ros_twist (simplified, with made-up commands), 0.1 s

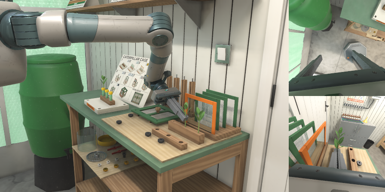R 462 -638 88, -38 -80 -47, -91 42 0, 2. L 397 419 339, 0 0 -100, 0 -100 0, 128. Base. Camera -484 -1012 456, 83 50 -26, 52 -86 0

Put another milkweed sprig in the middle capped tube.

right_twist: {linear: {x: -0.003, y: -0.002, z: 0.076}, angular: {x: 0.00, y: 0.00, z: 0.00}}
right_gripper: {position: 0.000}
left_twist: {linear: {x: 0.000, y: 0.000, z: 0.000}, angular: {x: 0.00, y: 0.00, z: 0.00}}
left_gripper: {position: 0.128}
cmd_vel: {linear: {x: 0.000, y: 0.000}, angular: {z: 0.00}}
